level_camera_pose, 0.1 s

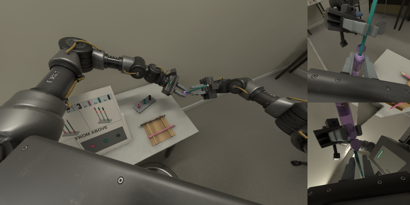R 195 360 359, -93 -15 -33, 19 57 -80, 20. L 171 414 394, 86 46 -21, -40 35 -85, 23. Base. Head 14 52. Camera 549, 0 78 62, 100 0 0
R549590340407485467519557420020 L543603349586546479460535415023 B500500500 E500500

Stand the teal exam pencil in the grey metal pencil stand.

R549590340407485467519557420000 L543603349586546479460535415000
